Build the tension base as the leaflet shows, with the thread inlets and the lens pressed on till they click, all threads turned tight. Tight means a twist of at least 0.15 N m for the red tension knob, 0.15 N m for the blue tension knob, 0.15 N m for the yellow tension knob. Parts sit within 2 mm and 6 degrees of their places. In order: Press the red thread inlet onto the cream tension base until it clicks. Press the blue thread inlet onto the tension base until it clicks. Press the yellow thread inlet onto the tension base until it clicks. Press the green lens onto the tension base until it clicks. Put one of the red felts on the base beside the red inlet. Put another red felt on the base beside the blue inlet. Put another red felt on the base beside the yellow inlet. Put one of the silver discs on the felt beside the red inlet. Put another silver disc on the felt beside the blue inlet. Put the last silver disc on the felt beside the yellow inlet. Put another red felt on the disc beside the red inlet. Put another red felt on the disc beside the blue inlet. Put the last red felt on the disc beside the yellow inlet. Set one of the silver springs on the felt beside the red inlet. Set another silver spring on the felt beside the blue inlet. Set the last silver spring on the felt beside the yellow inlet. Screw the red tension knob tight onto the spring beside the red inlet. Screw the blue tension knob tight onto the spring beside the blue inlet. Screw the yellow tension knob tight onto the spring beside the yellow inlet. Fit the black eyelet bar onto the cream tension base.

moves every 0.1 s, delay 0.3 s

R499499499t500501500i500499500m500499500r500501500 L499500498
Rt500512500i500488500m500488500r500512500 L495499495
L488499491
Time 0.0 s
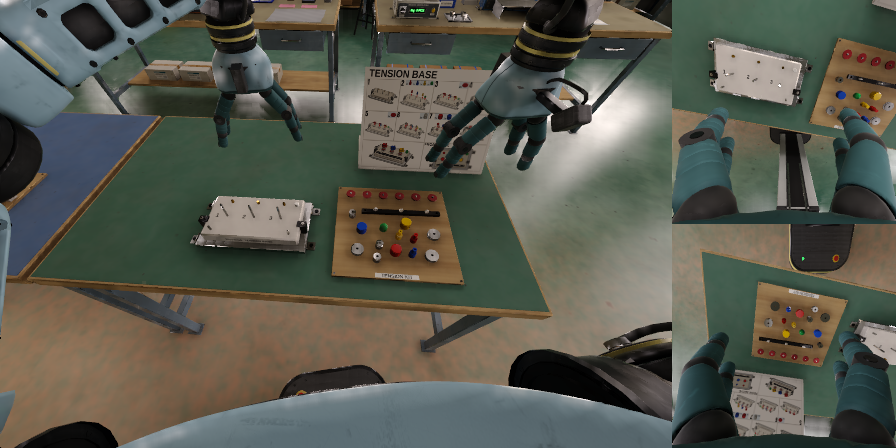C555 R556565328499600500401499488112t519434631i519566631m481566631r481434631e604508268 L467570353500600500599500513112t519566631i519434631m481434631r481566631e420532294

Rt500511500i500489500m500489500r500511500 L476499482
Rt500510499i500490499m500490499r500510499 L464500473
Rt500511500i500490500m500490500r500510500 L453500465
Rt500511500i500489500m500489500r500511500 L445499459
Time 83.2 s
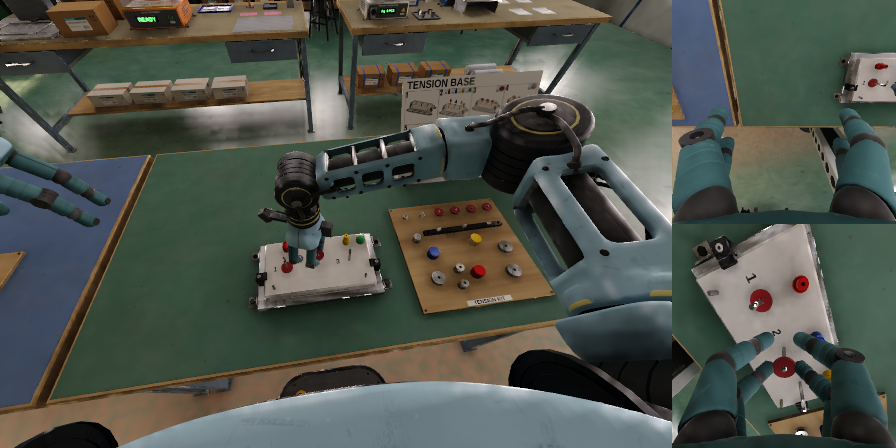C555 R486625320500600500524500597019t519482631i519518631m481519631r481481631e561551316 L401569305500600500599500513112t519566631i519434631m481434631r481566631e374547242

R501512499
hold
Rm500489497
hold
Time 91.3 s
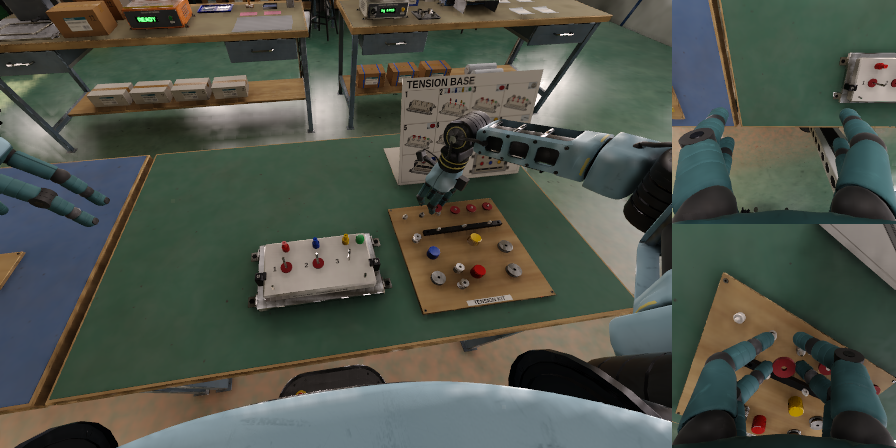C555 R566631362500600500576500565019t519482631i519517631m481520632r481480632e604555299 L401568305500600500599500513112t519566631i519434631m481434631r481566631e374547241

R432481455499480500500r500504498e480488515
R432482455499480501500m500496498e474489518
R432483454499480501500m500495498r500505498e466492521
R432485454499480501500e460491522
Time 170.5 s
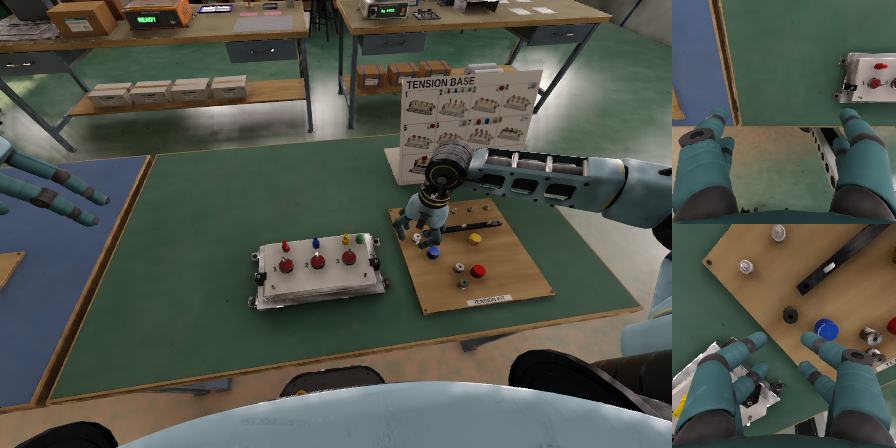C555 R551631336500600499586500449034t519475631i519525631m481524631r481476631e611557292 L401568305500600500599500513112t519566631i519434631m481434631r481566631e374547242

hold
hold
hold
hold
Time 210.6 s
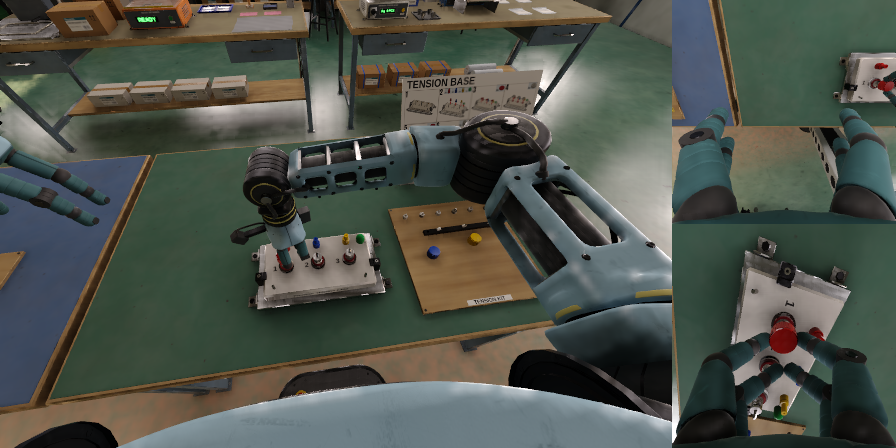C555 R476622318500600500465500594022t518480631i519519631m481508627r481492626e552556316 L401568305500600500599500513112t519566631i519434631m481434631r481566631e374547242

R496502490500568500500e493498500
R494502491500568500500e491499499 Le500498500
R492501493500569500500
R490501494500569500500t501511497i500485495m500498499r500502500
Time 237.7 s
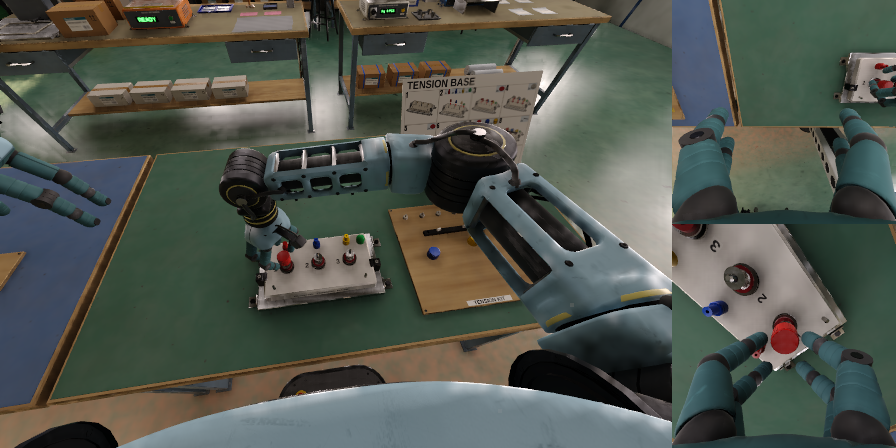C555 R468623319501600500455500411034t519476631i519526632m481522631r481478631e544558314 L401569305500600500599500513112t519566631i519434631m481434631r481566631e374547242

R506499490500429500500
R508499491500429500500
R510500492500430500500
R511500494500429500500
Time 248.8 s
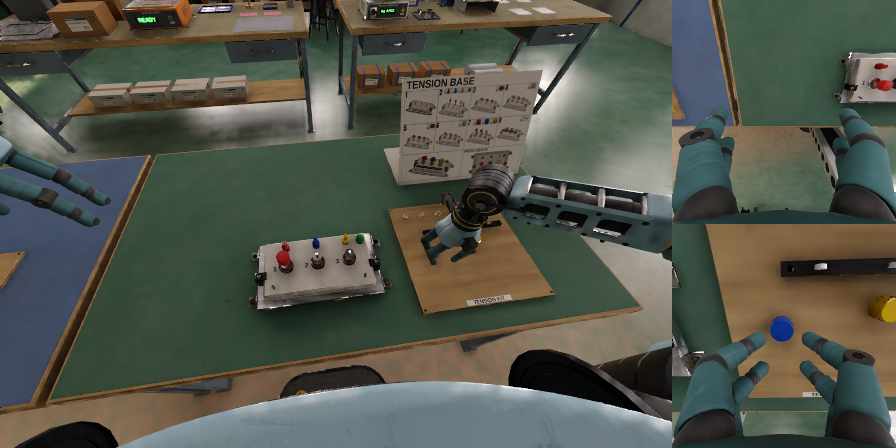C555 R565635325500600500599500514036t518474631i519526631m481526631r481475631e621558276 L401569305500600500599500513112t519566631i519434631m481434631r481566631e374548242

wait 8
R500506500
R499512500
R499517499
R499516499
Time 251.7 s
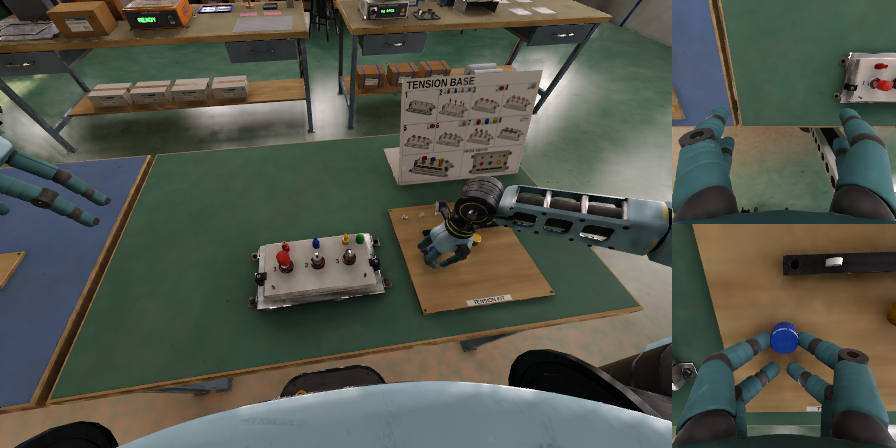C555 R565641325500600500599500514023t518481630i519520631m481509628r481488628e620559278 L401569305500600500599500513112t519566631i519434631m481434631r481566631e374548242

R461471499500459500500e485491526
R456475498500453500500t500506498i500490497m500502501r500498501
R454480498500451500500t500505498i500492497m500504501r500496501
R453482498500450500500t500504499i500494498m500505502r500495501
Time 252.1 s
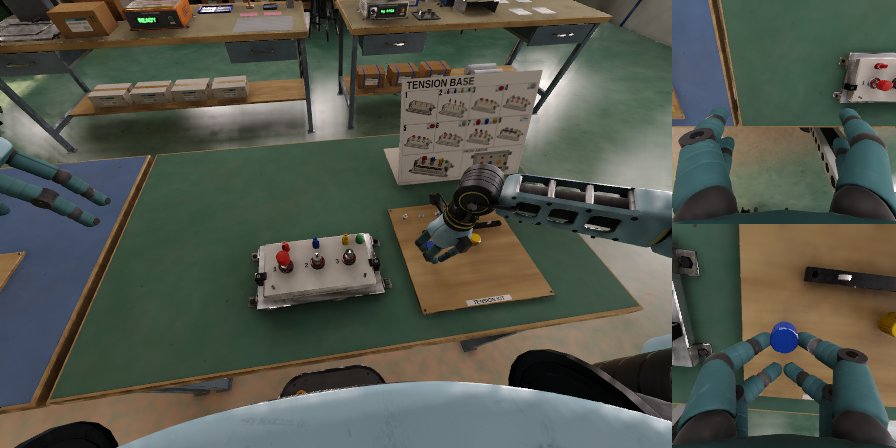C555 R560633325500600500595500532023t518481631i519520631m481507627r481490628e619557280 L401569305500600500599500513112t519566631i519434631m481434631r481566631e374548242

R454483498500450500500t500503499i500495498m500505501r500495501
R454483498499450501500t500505498i500491497m500501500r500501500
R454484498499450501500t500507498i500488497m500496499r500504499
R453484498500450501500e464491528
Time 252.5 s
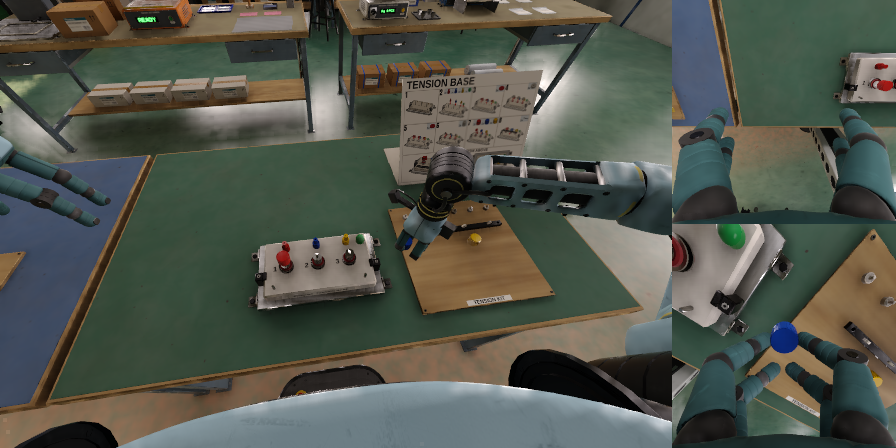C555 R544625325501600500561499579023t518481631i519520631m481510628r481487629e611555291 L401569305500600500599500513112t519566631i519434631m481434631r481566631e374547242

R453484498500450501500t500508498i500487496r500504498
R454483498500450501500m500498499
R454483498500450501500t500507498i500489496r500501500
R454484498500450501500t500506498i500490497m500501500r500499501
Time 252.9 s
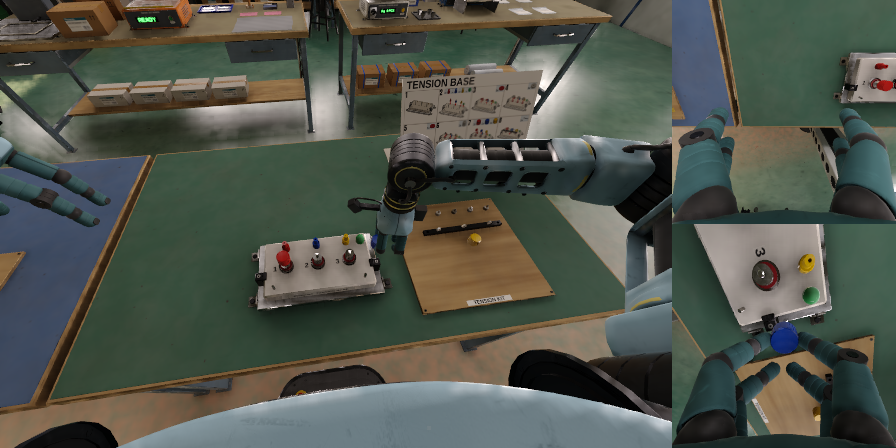C555 R527619324500600500504500600023t518481631i519520631m481509628r481489628e600553302 L401569305500600500599500513112t519566631i519434631m481434631r481566631e374547242

R454485498500450501500m500502501r500498501
R455489498500451501500t500505499i500491497m500503501r500498501
R457497498501454501500r500498501
R462507498501459501500
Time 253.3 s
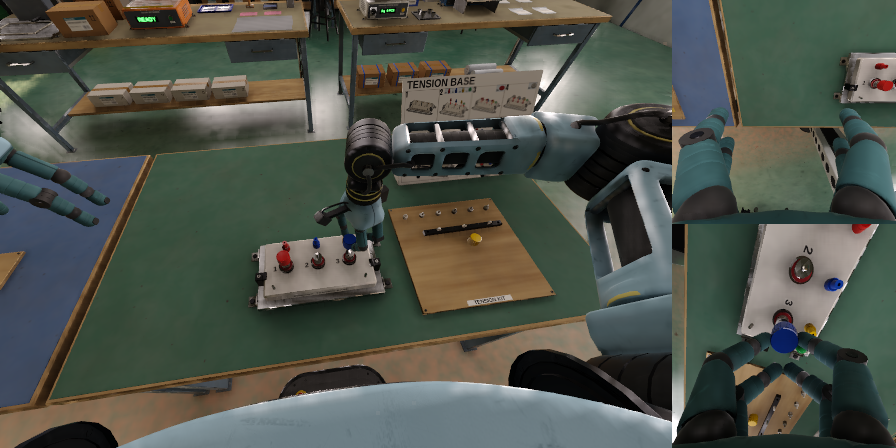C555 R510613324500600500446500584023t518481631i519520631m481507627r481490628e585550310 L401569305500600500599500513112t519566631i519434631m481434631r481566631e374547242

R475516498501472501500
R489521498r500499500
R498516499500495500500i500492498e494506501
R502508499500499500500e499500500
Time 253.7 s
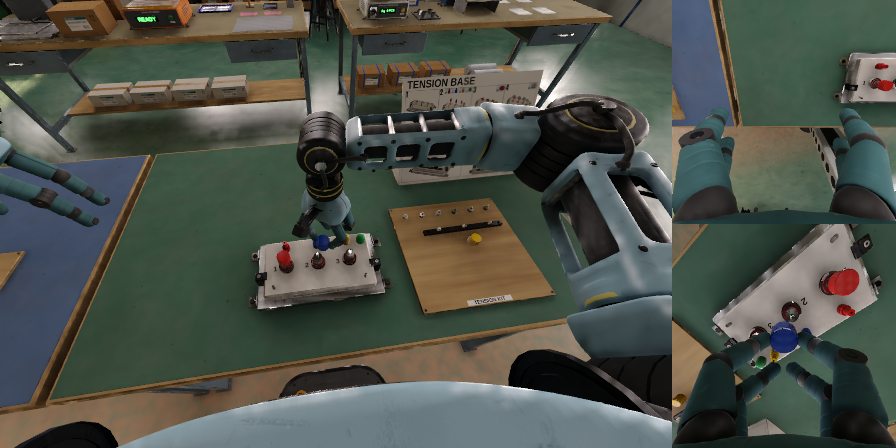C555 R495612324500600500409501541023t518480631i519520631m481510628r481488629e571550315 L401569305500600500599500513112t519566631i519434631m481434631r481566631e374547242

hold
hold
hold
hold
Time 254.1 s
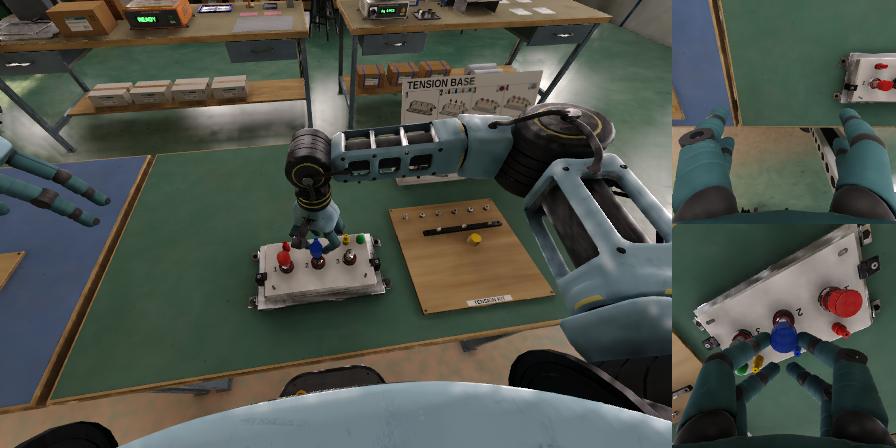C555 R492618324501600500404501529023t518480631i519520631m481510628r481488629e567553315 L401569305500600500599500512112t519566631i519434631m481434631r481566631e374547242

hold
Rm500501500r500499500
hold
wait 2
R502502500i500491497m500499500r500501500
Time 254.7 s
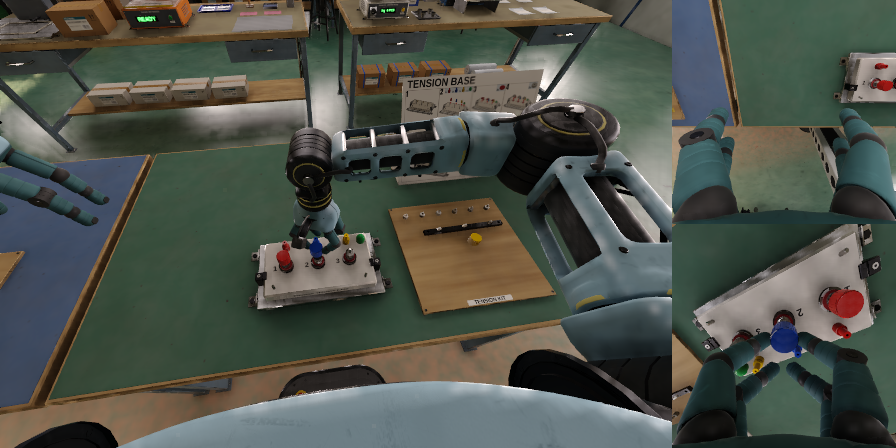C555 R492617324500600500404500530023t518481631i519520631m481511628r481487629e567552315 L401568305500600500599500513112t519566631i519434631m481434631r481566631e374547242

R503504500t500506498i500490497r500502500
R502506500m500498500
R502507500m500499500
R501509499i500491497
R501510499m500501500r500499500
R501507499t500504499i500492498m500502501
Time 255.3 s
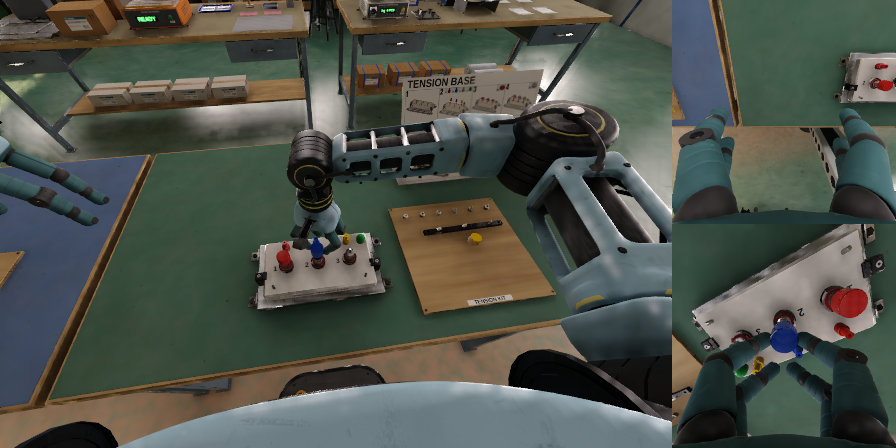C555 R492618324500600500404501530023t518481631i519520631m481510628r481488629e568552315 L401568305500600500599500513112t519566631i519434631m481434631r481566631e374547242

Ri500493498r500498501
Ri500492498r500499500
Rt500505499m500499500r500501500
Ri500491497r500501499
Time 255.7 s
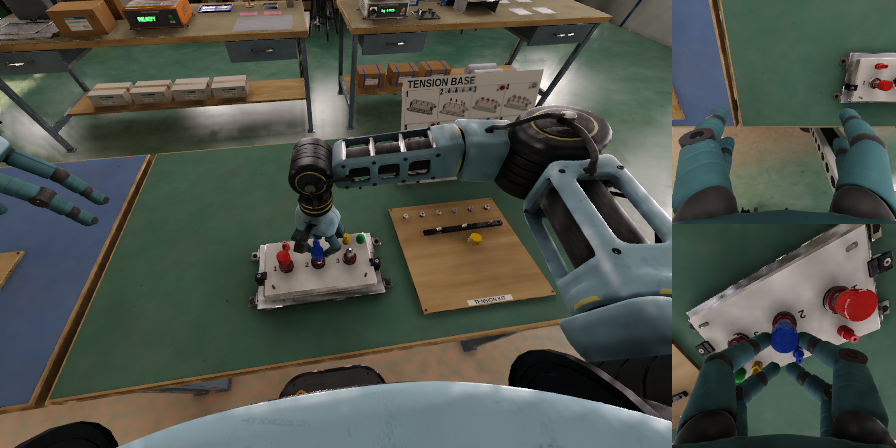C555 R492621324500600500404500530023t518481631i519520631m481510629r481488629e567554315 L401568305500600500599500513112t519566631i519434631m481434631r481566631e374547242

R502501499500502500500
R503501499501511500500i500492498
R505501498501524500500m500501500r500499501
R507501496501541500500
R509501493500555500500
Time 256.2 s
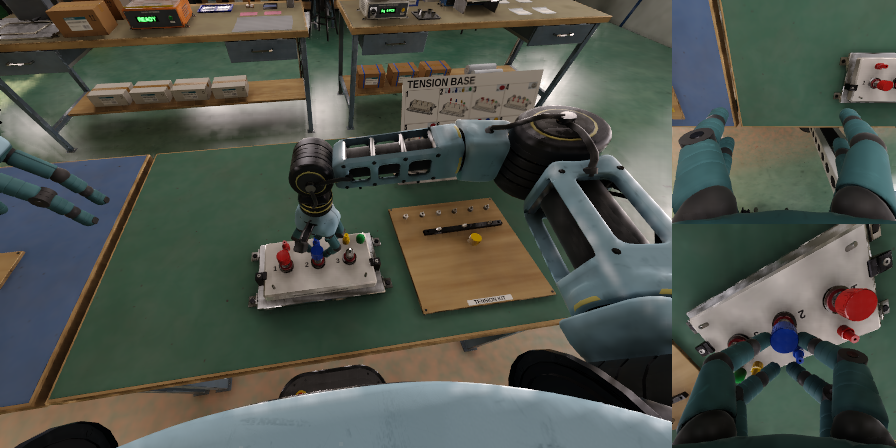C555 R492621324500600500405500531023t518481631i519520631m481510629r481488628e568554316 L401568305500600500599500513112t519566631i519434631m481434631r481566631e374547242

R508501491500564500500
R507501490500568500500i500493498
R505501489500569500500t500504499r500499500
R503501488500569500500i500494498m500501500
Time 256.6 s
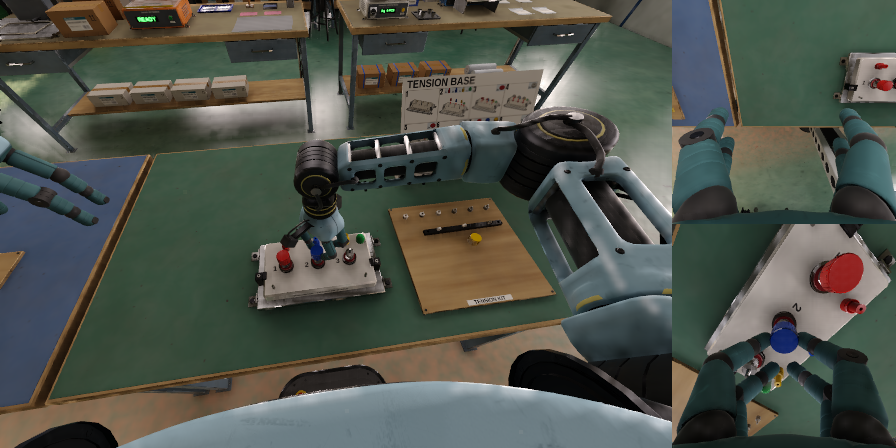C555 R494621322500600500432500573023t518481631i519520631m481511629r481487629e569554315 L401568305500600500599500513112t519566631i519434631m481434631r481566631e374547242

R500501489500569500500
R498501489500568500500
R496501490500568500500t500505499i500493499m500499500r500501500e493499501
R494500491500569500500t500507498i500492498m500497499r500503499e493501501
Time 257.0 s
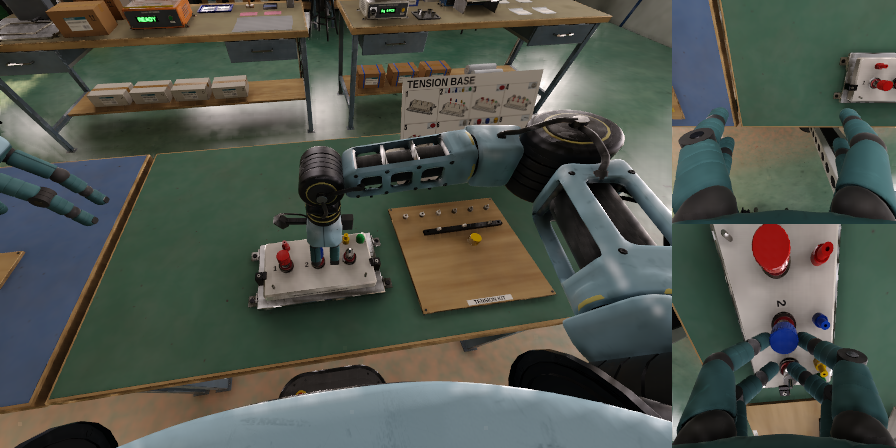C555 R495622319500600500508500600022t518481631i519519631m481511629r481486630e571555315 L401568305500600500599500513112t519566631i519434631m481434631r481566631e374547242

R492500493500569500500e490501502
R491501495500569500500 Le500499499
R491501497500568500500t501506498i500494498m500501500r500499500
R490500499500568500500
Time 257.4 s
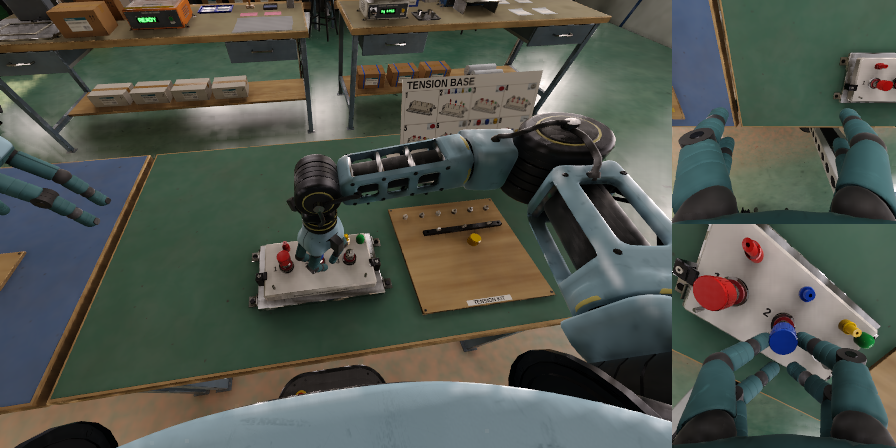C555 R493622315500600500579500561022t518480631i519519631m481510629r481487629e570556315 L401569305500600500599500512112t519566631i519434631m481434631r481566631e374548242

R490501502500568500500t501505499i500495499m500502501r500498501
R491500504500568500500i500494498m500501500r500499500
R492500506500568500500t500506498i500491497m500498499r500502499
R494500507500568500500m500498499r500502499
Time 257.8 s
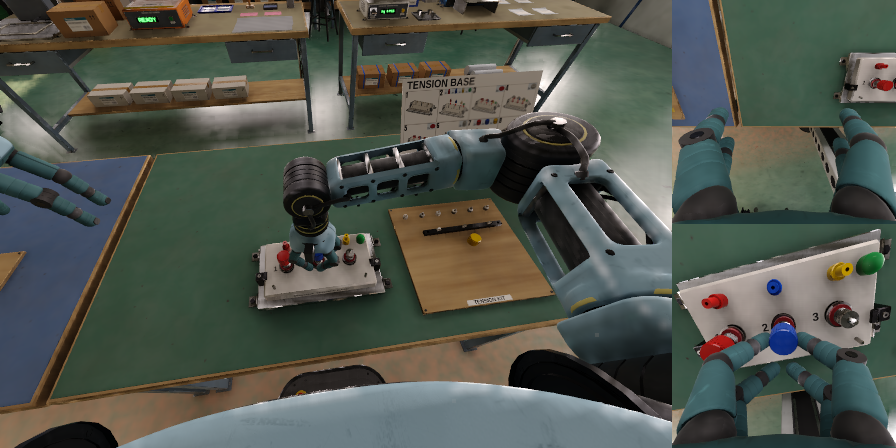C555 R490622315500600500598500482022t518481631i519519631m481510629r481488629e566556316 L401569305500600500599500512112t519566631i519434631m481434631r481566631e374547242

R496500509500568500500i500492498m500499500r500501500
R497500510500568501500t500505499
R499500510500568501500i500491498
R502500511501568500500
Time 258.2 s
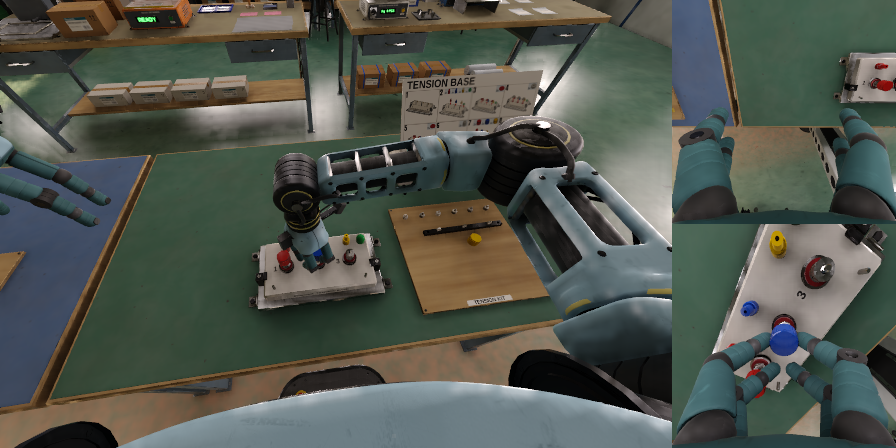C555 R487622317501600500553500415021t518481631i519519631m481509628r481488628e563557316 L401569305500600500599500513112t519566631i519434631m481434631r481566631e374547242

R504500510500567500500i500492498m500501500r500499500
R506501509500565500500t500503499i500494498m500502501r500497500
R506501508500557500500t500502499i499495499m500504501r500496501
R506500506501545500500t500501499i499496499m500504501r500496501
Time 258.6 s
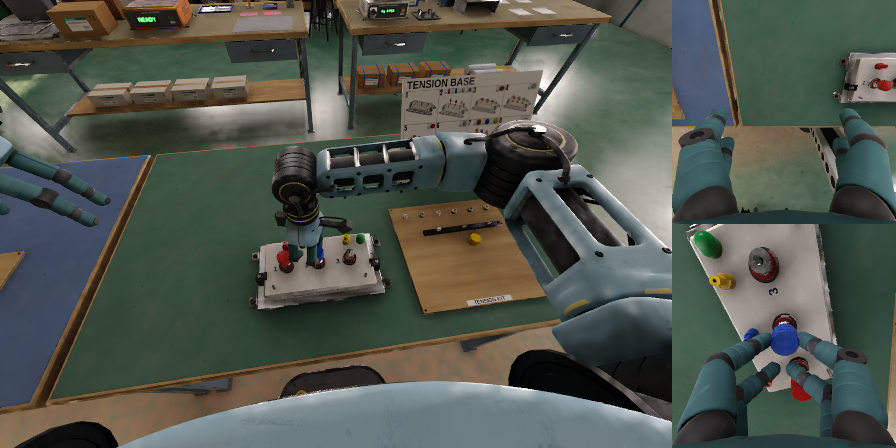C555 R486622321500600500473500404022t518482631i519520631m481510628r481488629e562559316 L401569305500600500599500513112t519566631i519434631m481434631r481566631e374547242

R504500503501527500500
R503500501500513500500t500504499i499491497m500498499r500502499
R502500500500504500500t500507498i499486495m500493497r500508497
Rt500510497i499483494m500489496r500511496
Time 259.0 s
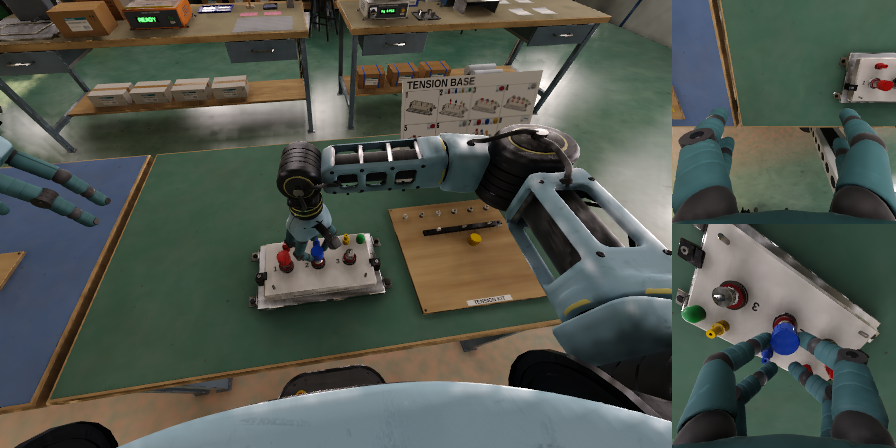C555 R488622323500600500420500440023t518482630i519520631m481513629r481485630e564560316 L401569305500600500599500513112t519566631i519434631m481434631r481566631e374547242

Rt500509497
Rt500506498i500488496m500497499r500503499
R501499499500498500500t500502500i500496499m500502501r500498501
R500499499500497500500t500498500i500501500m500505501r500495501
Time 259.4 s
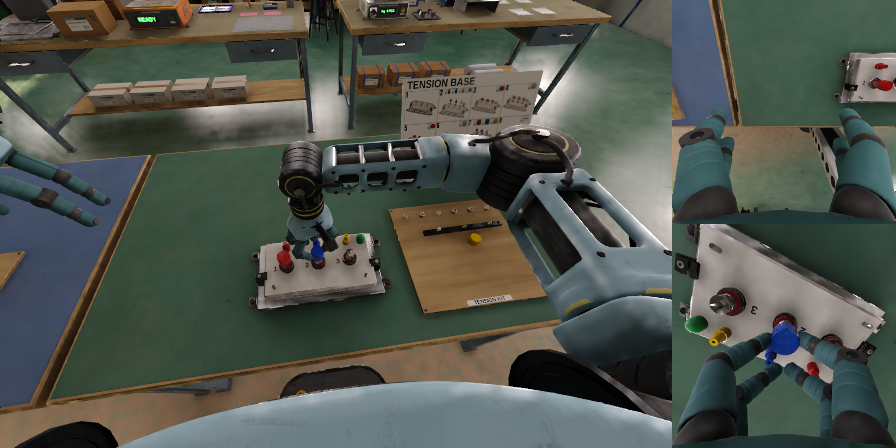C555 R488623323500600500416500445021t518483630i519520631m481506627r481492627e564560316 L401569305500600500599500513112t519566631i519434631m481434631r481566631e374547242

R500500499500492500500t500496500i500503500m500507501r500493501
R499500498500486500500t500495500i500504500m500507501r500493501
R498500496500474500500
R497499494500461501500t500499500m500506501r500496501
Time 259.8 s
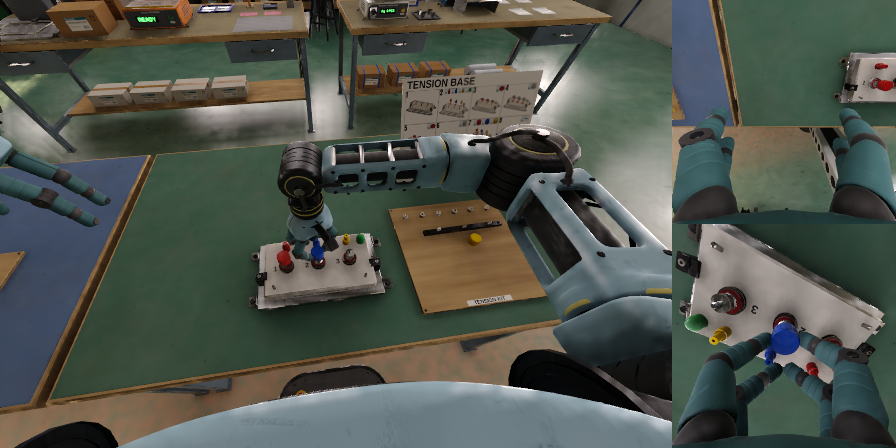C555 R488622323500600500418500443024t518481631i519521631m481508627r481489628e564560316 L401569305500600500599500513112t519566631i519434631m481434631r481566631e374547242

R496499491500448501500t500499500i500499500m500508502r500495502
R497499489500438501500i500499500m500508502r500494502
R499499488500433500500m500507502r500494502
R501499488500431500500
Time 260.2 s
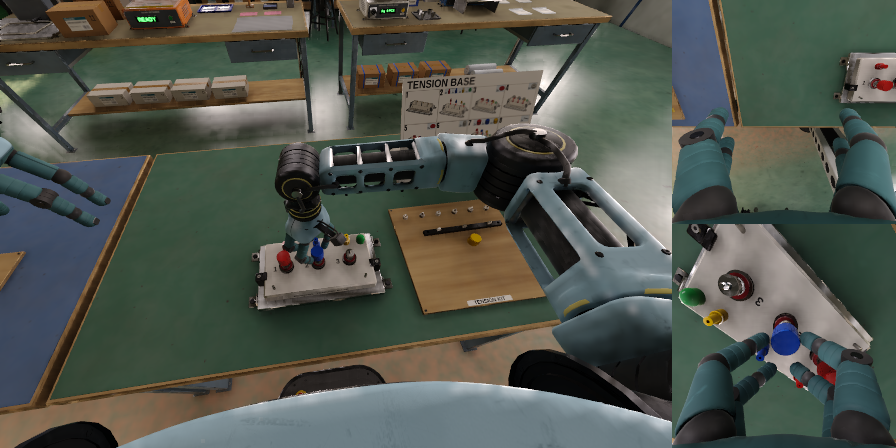C555 R487623322500600500442500418031t518477631i519524631m481515628r481483629e563560316 L401569305500600500599500513112t519566631i519434631m481434631r481566631e374547242

R503499488500430500500m500503501r500497501
R505499489500430500500t500499500
R508499490500430500500i500501500
R510499492500431501500
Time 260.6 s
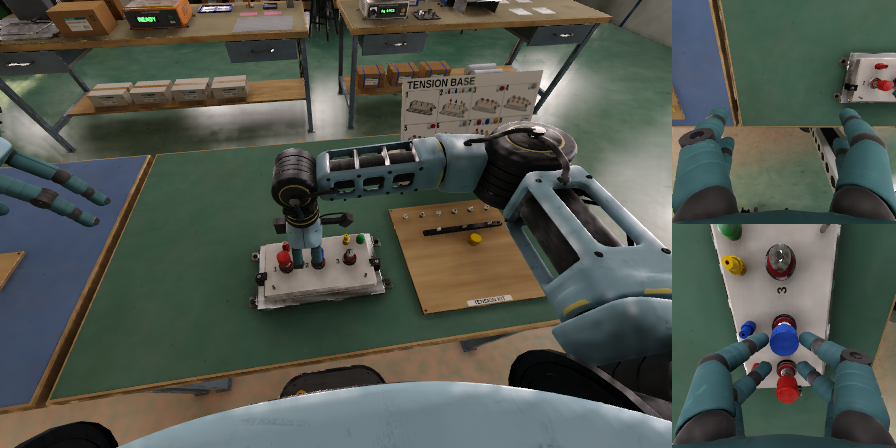C555 R486622318500600500519500402031t518477631i519524631m481523631r481478631e563559316 L401569305500600500599500513112t519566631i519434631m481434631r481566631e374547242

R511500494500431501500
R511500496500430501500
R512499498500430500500e509495499
R512499500500430500500e510494499
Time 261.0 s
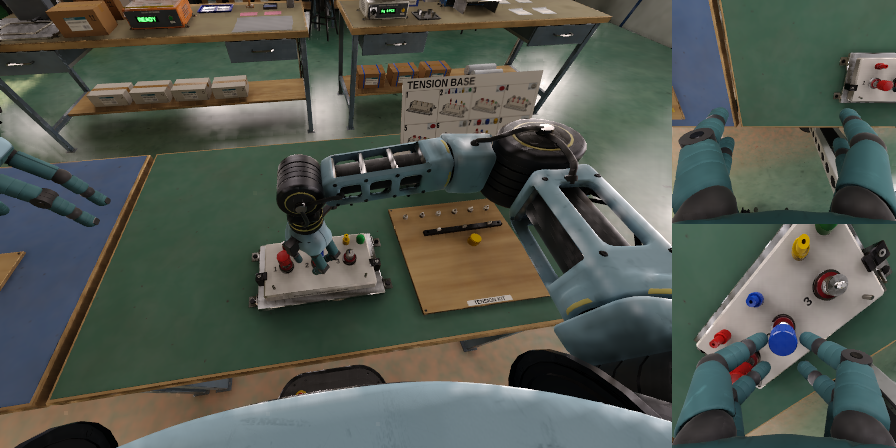C555 R489622315500600500587500450032t518476631i519524631m481524631r481477631e564558316 L401569305500600500599500513112t519566631i519434631m481434631r481566631e374547242

R511499503500430500500e509495499
R511500505500430500500e509497499
R509500507500431500500e508498499
R507500508500431500500e505496500
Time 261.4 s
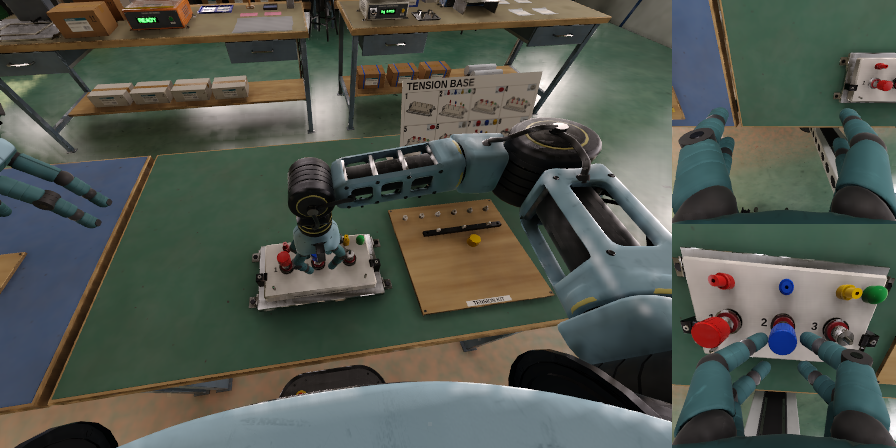C555 R492623315500600500594500533032t518476631i519524631m481524631r481477631e568558315 L401570305500600500599500512112t519566631i519434631m481434631r481566631e374547241

R505499509500430500500
R503499510500430500500
R501499510500430500500
R499500510500430501500
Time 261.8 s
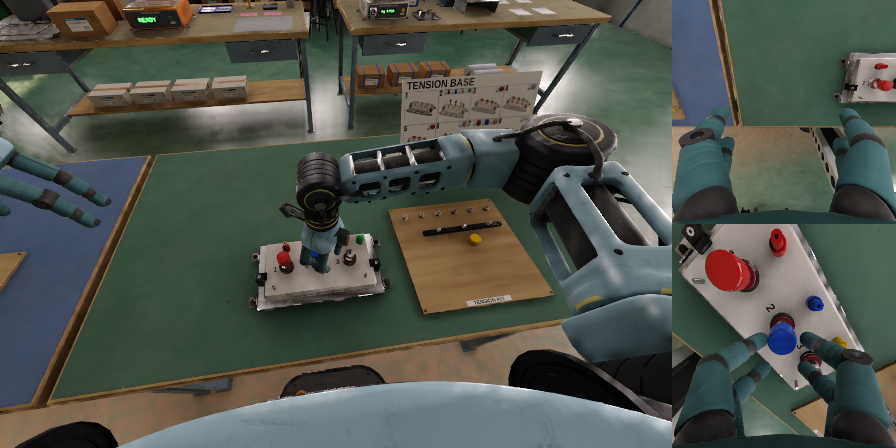C555 R495622318500600500538500593032t518476631i519524631m481524631r481477631e571555315 L401569305500600500599500513112t519566631i519434631m481434631r481566631e374547242

R496500509500430501500
R494500508500432500500
R494499505500442500500
R495499503500455500500
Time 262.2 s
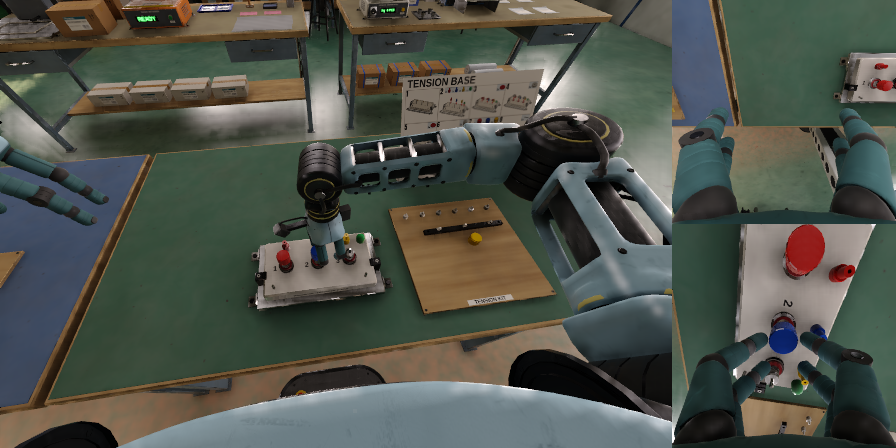C555 R495621321500600500455500589032t518476631i519524631m481524631r481477631e571554315 L401568305500600500599500513112t519566631i519434631m481434631r481566631e374547242

R497499501500473500500
R500500500501487500500
hold
hold
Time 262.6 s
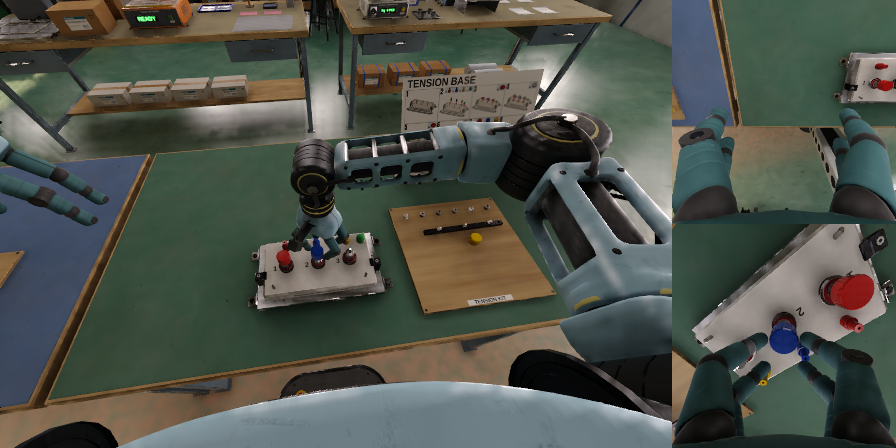C555 R493621323500600500409501542032t518476631i519524631m481524631r481477631e568555315 L401568305500600500599500513112t519566631i519434631m481434631r481566631e374547242

hold
Rt500504501i500495500m500495500r500505500
hold
Rt500504500i500495500m500495500r500505500
Rt500501500i500499500m500499500r500501500
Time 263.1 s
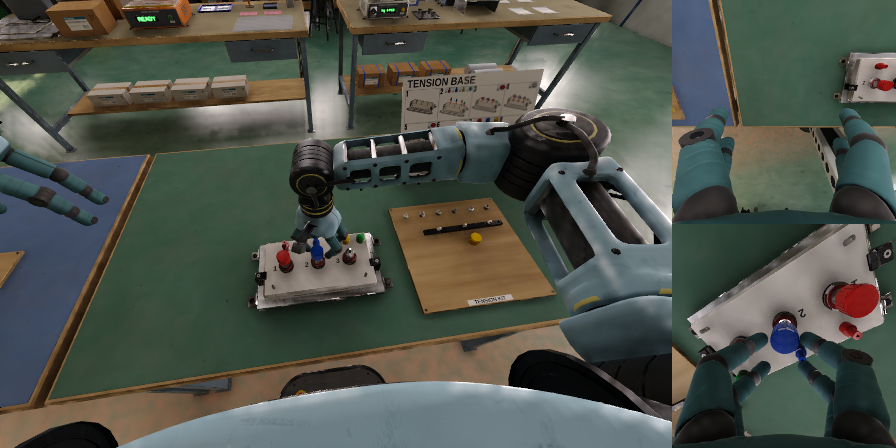C555 R492622324500600500407500536032t518476631i519524631m481524631r481476631e568555315 L401568305500600500599500513112t519566631i519434631m481434631r481566631e374547242

Rt500506498i500491497m500492497r500508497
Rt500512496i500482493m500483493r500517493
R501499499500502500500t500510496i500483494m500485494r500515494
R503499498500511500500t500510497i500483494r500511496
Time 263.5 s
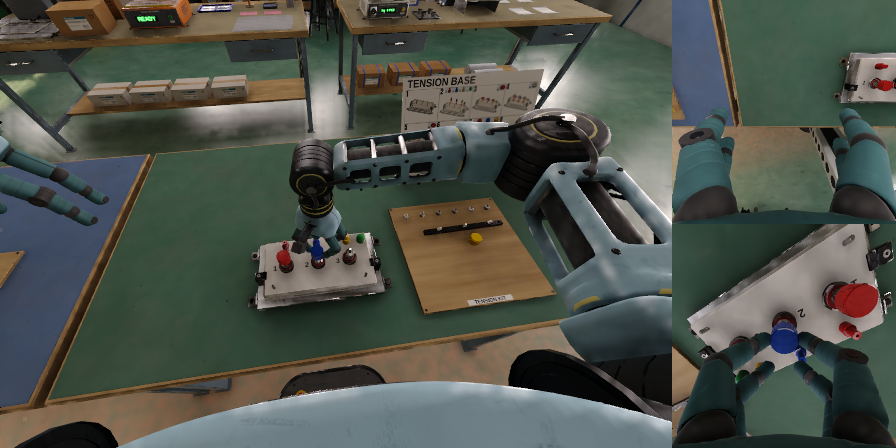C555 R492622324500600500407500536025t518480631i519521631m481519631r481481631e568555315 L401568305500600500599500513112t519566631i519434631m481434631r481566631e374547242

R504499497500524501500t500509497m500497499r500504499
R506499495500541501500i500485495m500498500r500502500e505496500
R508499493500555500500t500508498i500486496m500499501r500501500e506497499
R507499491500563500500m500499500
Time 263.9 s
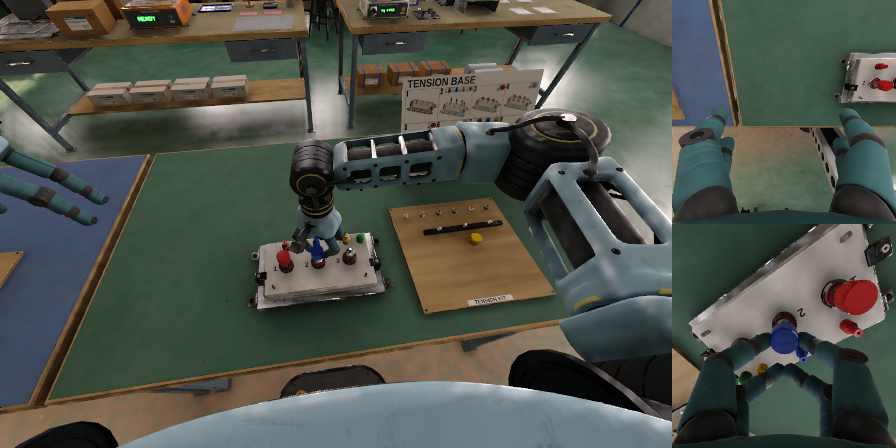C555 R493622323501600500410500543021t518482630i519519631m481507626r481494627e568555315 L401568305500600500599500513112t519566631i519434631m481434631r481566631e374547242

R506499490500567500500i500485495m500498499r500502499
R504499489500568500500
R502500489500568500500i500487495m500499499r500501499
R499500489500568500500t500507497i500489496m500501500r500499500
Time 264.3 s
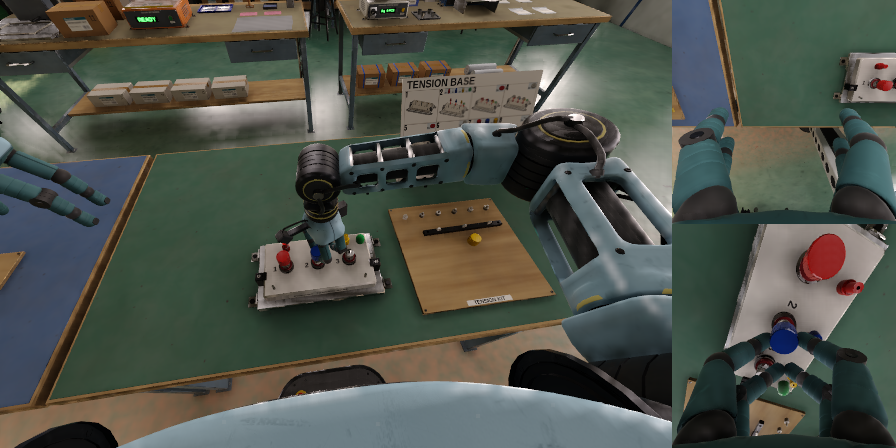C555 R495622321500600500455500589021t518482631i519519631m481507627r481493627e570554315 L401569305500600500599500512112t519566631i519434631m481434631r481566631e374547242

R497500489500568500500t500506498i500491497m500502501r500498501
R495499491500568500500m500502501r500498501
R494499492500568500500t501509498i500488496m500499500r500501500
R492499494500568500500t501510497i500487496m500496499r500504499e493501501
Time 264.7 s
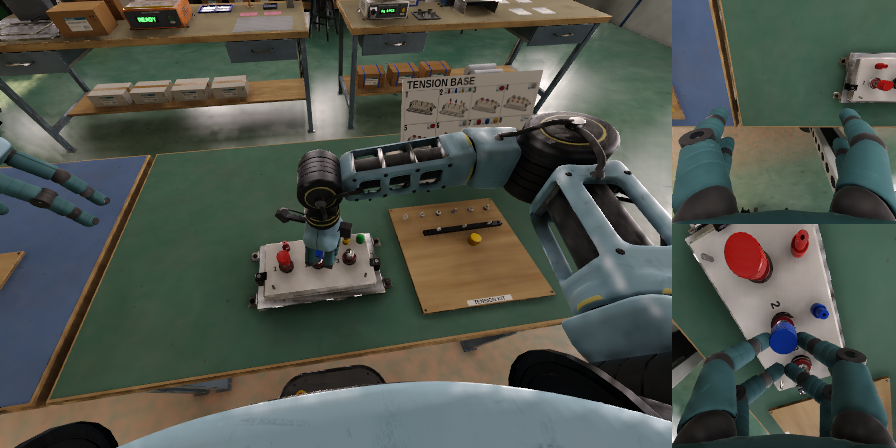C555 R495622318501600500535500594021t518481631i519519631m481508627r481493627e571555315 L401568305500600500599500513112t519566631i519434631m481434631r481566631e374547242

R491500496500568500500e492501501
R490500498501568500500t500509497i500488496m500499499r500502499e490501501
R491500501501569500500t500507498i500490497m500501500r500499500e490502501 Le500503501
R491500503501568500500t500506498i500492497m500503501r500497501e490503501
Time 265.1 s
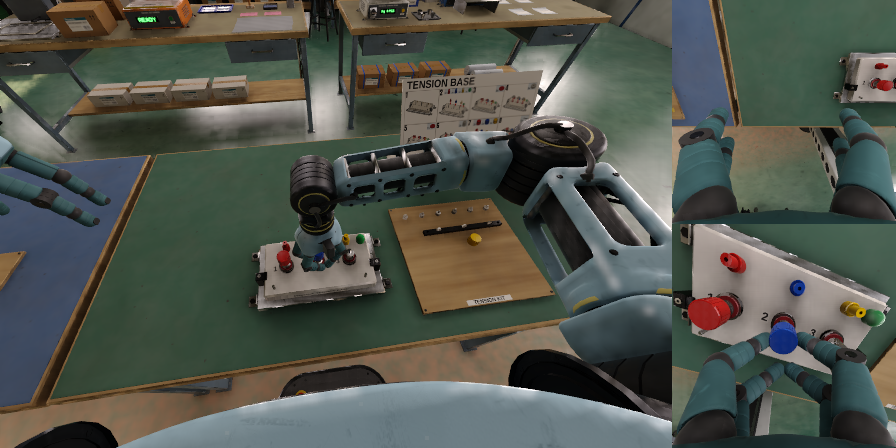C555 R492623315500600500593500538021t518481631i519519631m481507627r481493628e569557315 L401569305500600500599500513112t519566631i519434631m481434631r481566631e374547242

R492500505500568500500t500505498m500503501r500497501e491503501
R493499507500568500500i500493498r500497501
R495499509500568500500t501506498i500491497m500501500r500499500
R497499510500568500500t501509497i500487495m500496498r500504498
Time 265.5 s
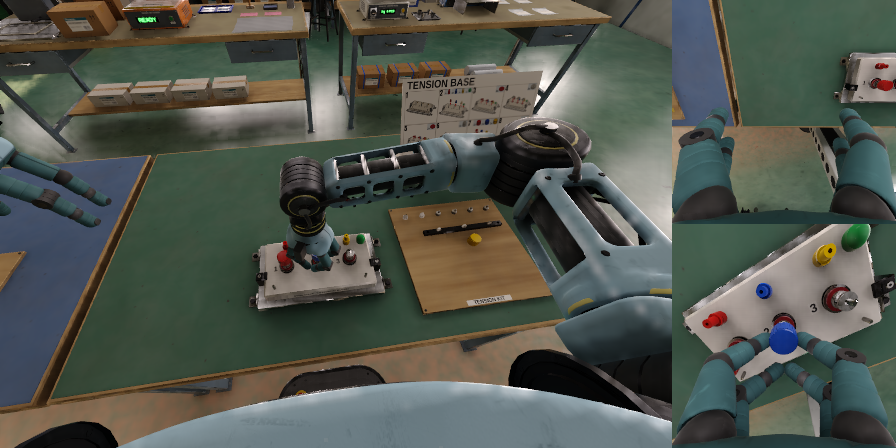C555 R489622315500600500590500457022t518481631i519519631m481509628r481492628e565557316 L401569305500600500599500513112t519566631i519434631m481434631r481566631e374547242

R499500511500568500500t501511497i500484494m500493497r500507497
R501500511500568500500i500483494m500493497r500507497
R504499511500568499500
R506499510500568499500t500509497i500484494m500497499r500503499
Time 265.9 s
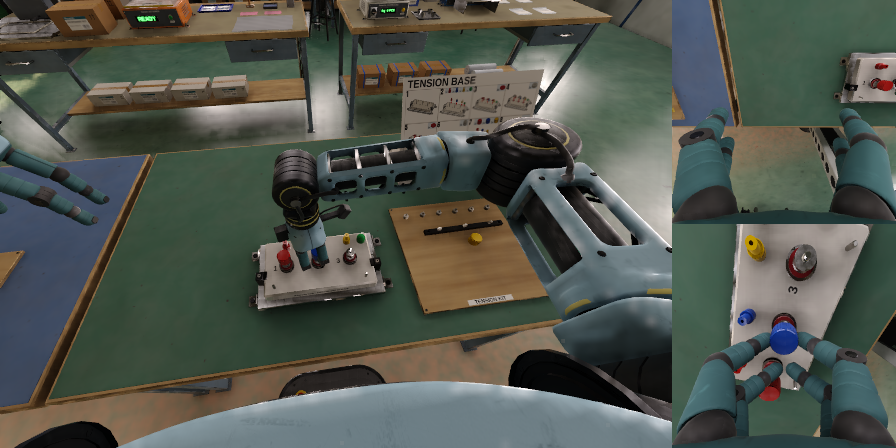C555 R486622318500600500529500404021t518482630i519519631m481509627r481492628e563558316 L401568305500600500599500513112t519566631i519434631m481434631r481566631e375547242

R508500509500567499500t500508497i500486495m500499500r500501500
R508500506501558500500t500506498i500488496m500501501r500499501
R507499504501545500500i500490497m500502501r500498501
R505499502500527500500t500505499m500503501r500498501
